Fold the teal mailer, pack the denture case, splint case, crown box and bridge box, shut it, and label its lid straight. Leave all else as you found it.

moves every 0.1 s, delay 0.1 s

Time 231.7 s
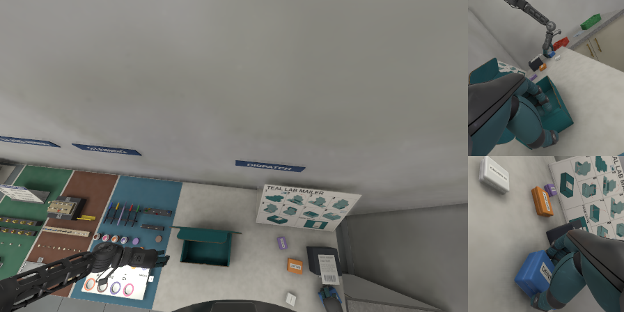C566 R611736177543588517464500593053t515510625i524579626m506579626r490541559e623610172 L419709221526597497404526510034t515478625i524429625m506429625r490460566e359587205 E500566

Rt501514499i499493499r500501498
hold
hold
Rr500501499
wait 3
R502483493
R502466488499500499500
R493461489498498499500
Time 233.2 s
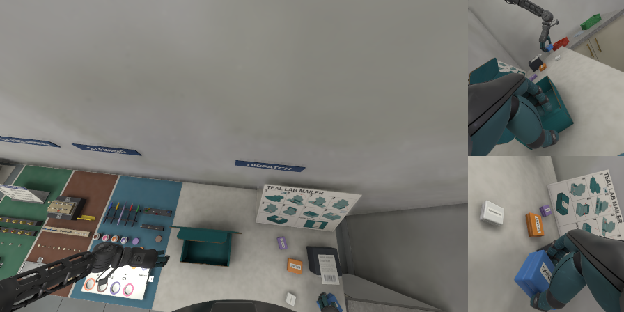C566 R598718176544588517456505590053t515510625i523579625m506579626r490543556e630599174 L419709221526597497404526510034t515478625i524429625m506429625r490460566e359587206 E500566

R448489517497490502500
R448490517498491503500
R448491518498491504500
R448492518498491504500
R449494520499490505500
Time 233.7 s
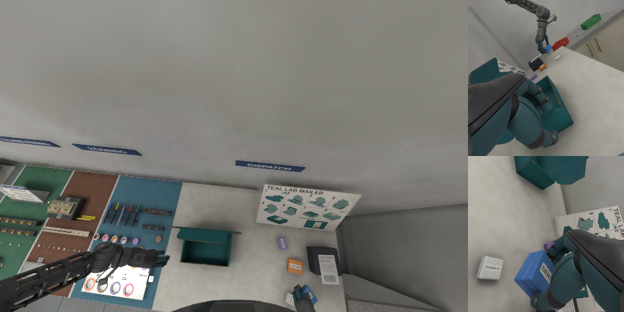C566 R571713184539590520442507581053t515510625i523579625m506579626r490543556e629602173 L419709221526597497404526510034t515478625i524429625m506429625r490460566e359587205 E500566

R448495520499490505500
R449495520499490505500
R449496520500491505500e487520500
R449497520501491505500
R448497521501490505500
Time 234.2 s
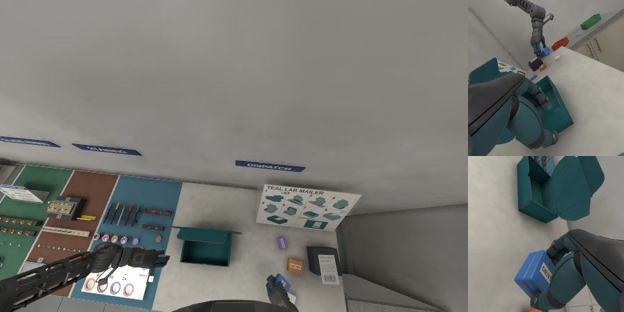C566 R545710195528593524428504570053t515510625i523579625m506579626r490543556e623610172 L419709221526597497404526510034t515478625i524429625m506429625r490460566e359587205 E500566

R449498521501489504500
R450499521501489503500
R449500521501489503500
R448500521502489502500
R449500522502489501500e471529511
